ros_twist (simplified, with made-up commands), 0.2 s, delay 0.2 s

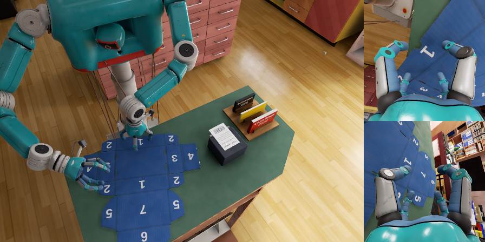R 584 -229 115, 52 75 -40, 85 -49 19, 70, tips 0 -42 123, 42 0 123, 0 41 123, -41 0 123. L 432 -64 34, -4 -6 -100, 40 91 -7, 93, tips 0 51 123, 48 0 123, 0 -55 123, -53 0 123. Base. Camera 1003 -132 918, -53 26 -81, 43 90 1

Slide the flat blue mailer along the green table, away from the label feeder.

right_twist: {linear: {x: 0.000, y: 0.000, z: 0.000}, angular: {x: 0.00, y: 0.00, z: 0.00}}
right_gripper: {position: 0.070}
right_thumb: {thumb_x: 0.000, thumb_y: 0.000, thumb_z: 0.000}
right_index: {index_x: 0.000, index_y: 0.000, index_z: 0.000}
right_middle: {middle_x: 0.000, middle_y: 0.000, middle_z: 0.000}
right_ring: {ring_x: 0.000, ring_y: 0.000, ring_z: 0.000}
left_twist: {linear: {x: 0.089, y: 0.037, z: 0.033}, angular: {x: -0.15, y: 0.17, z: 0.68}}
left_gripper: {position: 0.084}
left_thumb: {thumb_x: 0.000, thumb_y: 0.000, thumb_z: 0.000}
left_index: {index_x: 0.000, index_y: 0.000, index_z: 0.000}
left_middle: {middle_x: 0.000, middle_y: 0.000, middle_z: 0.000}
left_ring: {ring_x: 0.000, ring_y: 0.000, ring_z: 0.000}
cmd_vel: {linear: {x: 0.000, y: 0.000}, angular: {z: 0.00}}
